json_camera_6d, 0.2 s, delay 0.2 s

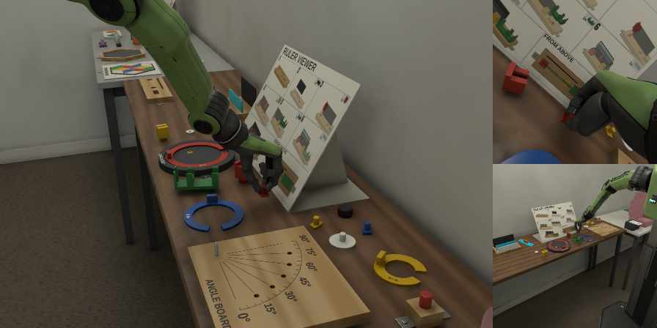R 36 45 1095, 10 91 41, 89 -27 36, 5, tips 15 34 124, 24 54 125, 6 54 126, -10 39 61. Base. Camera 548, -2 -91 -42
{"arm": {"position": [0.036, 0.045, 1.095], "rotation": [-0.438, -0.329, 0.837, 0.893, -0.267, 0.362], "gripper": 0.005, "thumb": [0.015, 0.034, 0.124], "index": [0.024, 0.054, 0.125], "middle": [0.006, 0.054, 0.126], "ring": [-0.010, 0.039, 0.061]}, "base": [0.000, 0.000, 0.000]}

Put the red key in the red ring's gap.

{"arm": {"position": [0.046, -0.018, 1.130], "rotation": [-0.419, -0.228, 0.879, 0.855, -0.425, 0.297], "gripper": 0.000, "thumb": [0.015, 0.038, 0.123], "index": [0.023, 0.052, 0.124], "middle": [0.006, 0.052, 0.125], "ring": [-0.010, 0.039, 0.061]}, "base": [0.000, 0.000, 0.000]}
